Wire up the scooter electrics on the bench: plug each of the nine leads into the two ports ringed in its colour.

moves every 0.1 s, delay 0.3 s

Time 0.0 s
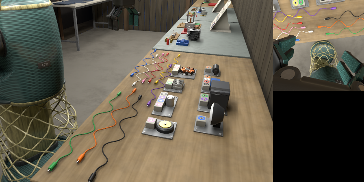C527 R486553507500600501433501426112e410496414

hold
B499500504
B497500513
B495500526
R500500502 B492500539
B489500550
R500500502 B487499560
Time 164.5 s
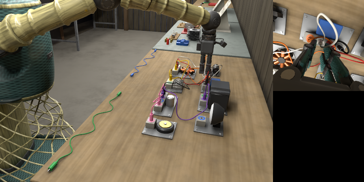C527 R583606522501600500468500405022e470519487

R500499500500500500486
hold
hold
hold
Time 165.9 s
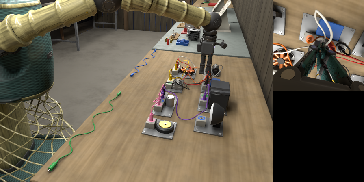C527 R583608523501600500468500405005e471522488

R499517500
R500518500
R500519500
hold
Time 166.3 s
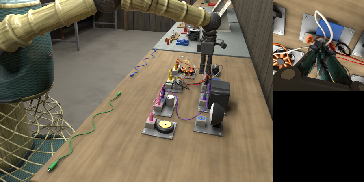C527 R583608523502600500468500405005e471521488

R500519500
hold
hold
R500521500
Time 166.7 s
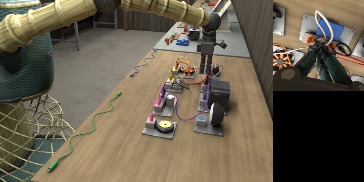C527 R583608523502600499468500405005e471521488

R500522500
R499524500
R499525500
R500525500501500503497
hold
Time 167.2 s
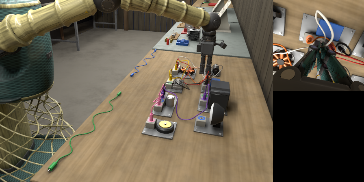C527 R583608523502600499468500405006e471521488

hold
hold
hold
hold
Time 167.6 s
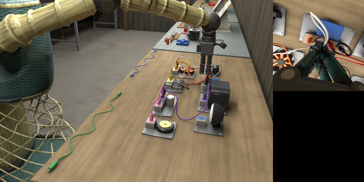C527 R583608523503600500468501405002e471521488

R500526500
R500528500
R500529500
R500530500
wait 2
R500522499
R500513499
R499504500
R499497500500500502515e501502497
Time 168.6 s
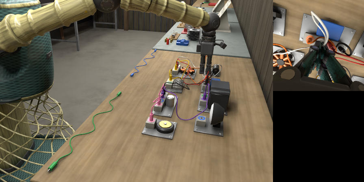C527 R583608523503600500468500405002e471521488

R499495500e501501497
Re501500499
hold
hold
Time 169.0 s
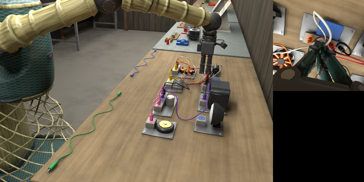C527 R583607522500600499468499405020e471521487

hold
hold
R500505500
R500509500
R500512500
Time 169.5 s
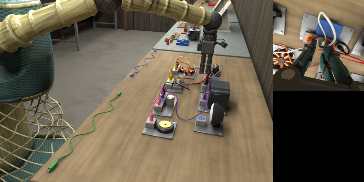C527 R583607522500600500468500405021e471521487

R500511500
R500507501
hold
hold
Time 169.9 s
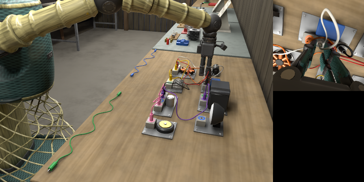C527 R583611522500600500468500405021e472523487

R500501500500500500479
hold
hold
R500500500
hold
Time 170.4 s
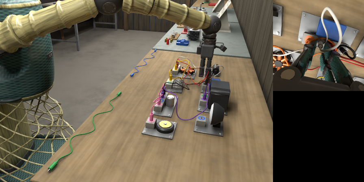C527 R583611523500600500468500405021e472523487

hold
hold
hold
hold
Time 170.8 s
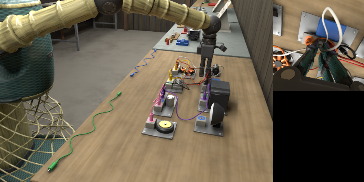C527 R583611522500600500468500405012e472523487

hold
R500498500
R500496500
R500493500
R500491501
R500489501
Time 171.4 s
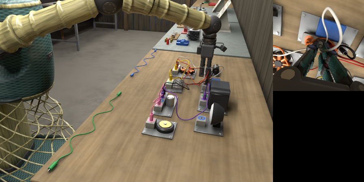C527 R583611522500600500468499405012e472523487

R500487501
R500485501
R500485500
R499492499
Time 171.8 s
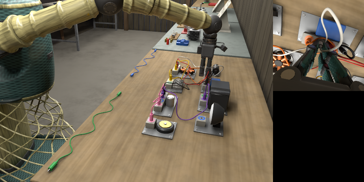C527 R583610522499600500468499405012e472523488

R500493499
R500491500
R500492501
R500497500
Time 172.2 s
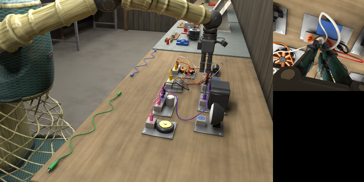C527 R583604522500600500468500405012e471520488

R500500500
hold
hold
R499500496
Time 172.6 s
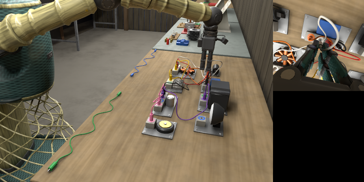C527 R583602522500600500468500405012e470519488

R499500492
R499500490
R499500492
R499500496
hold
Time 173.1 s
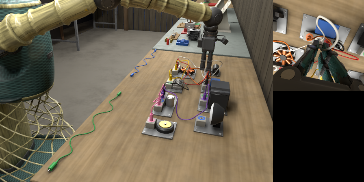C527 R583602521500600500468500405012e470518487

hold
R500500500
R500501500
R502504505
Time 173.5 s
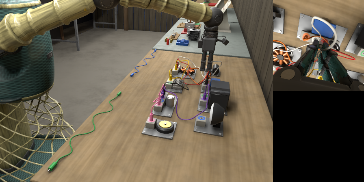C527 R582602519500600500468500405012e470518485

R504508510
R504511510
R503511507
R502509504
R501508502
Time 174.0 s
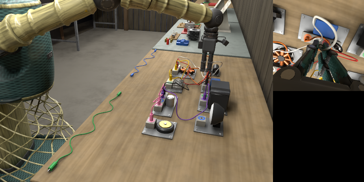C527 R583604521500600500468500405012e471520487

R500506500
R499504499
R495501499
R490500499
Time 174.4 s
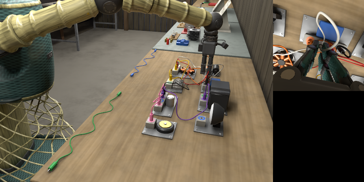C527 R584609523500600500468500405012e472523489

R488500499
R488499499e496490490
R490500499
R491501498
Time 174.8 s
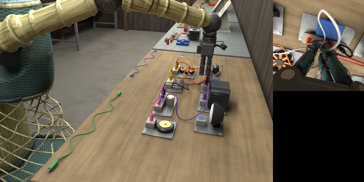C527 R582609522501600500468500405012e470519487

R492501497
R495501496
R498500497
hold
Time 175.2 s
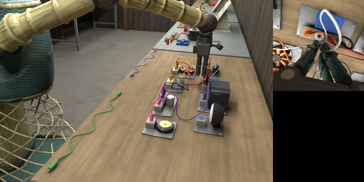C527 R578609522500600500468500405012e469516484

R501495501
R504491501
R508488499
R510488497
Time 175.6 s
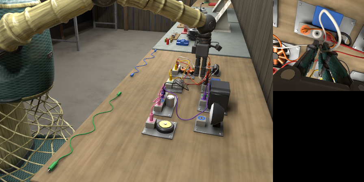C527 R576610520500600500468500405012e468515482

R511491497
R509493497
R506496498
R503498499
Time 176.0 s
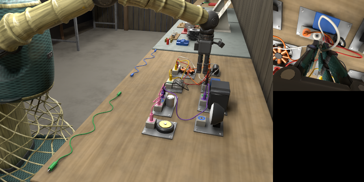C527 R580604520500600500468500405012e469517484

R501500499
hold
hold
hold
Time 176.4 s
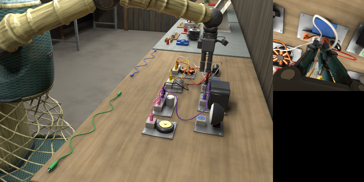C527 R582603519500600500468500405012e470518485

R500498502500492500500
R501496503500484500500
R502495503500477500500
R503495503500472500500
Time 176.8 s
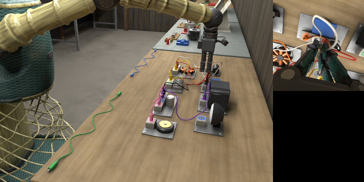C527 R582603519500600500473500404012e470518485

R503495504500470500500
R504496504500469500500e503509498
R504498504500472500500e504511498
R503501503500477500500
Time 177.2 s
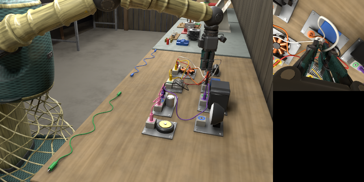C527 R583601521500600500512500401012e471520485

R501503502500485500500
R500503501500493500500
R499505499500503500500
R498506497500511500500
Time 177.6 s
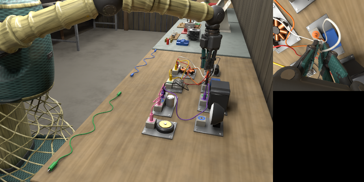C527 R585601522500600500545500411012e472523484

R497504496500515500500
R496502496500517500500
R497502496500514500500
R498502497500510500500
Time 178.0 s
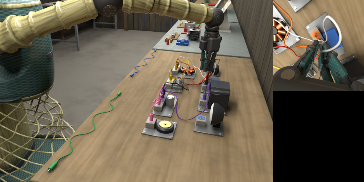C527 R584603521500600500537500407012e472523484

R499501498500506500500
R499500499500504500500
hold
hold
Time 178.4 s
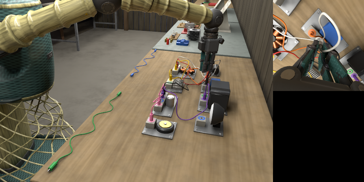C527 R583604519500600500519500402012e471521483

R500494500
R500487500
R500478501500498500500
R501472502500495500500
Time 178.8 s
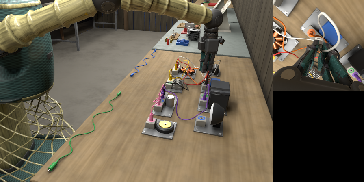C527 R583604519500600500516500401012e471521483

R503469505500492500500
R505471510500490500500e501501509
R508477517500487500500
R511486523500485500500
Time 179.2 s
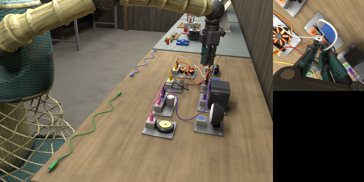C527 R583593520500600500521500402012e469518484

R512498529500486500500
R513508531499489500500
R512519529499492500500
R509525525500496500500
